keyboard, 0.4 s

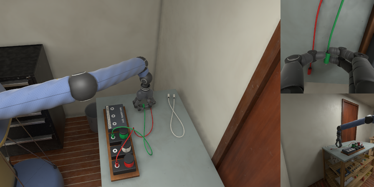R 54 1013 972, -1 100 2, -98 0 -22, 6, tips 0 -15 157, 15 12 159, -15 15 160. Base. Camera 1056, 2 67 74, 100 -3 0

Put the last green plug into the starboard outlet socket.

> r19 s1 x6
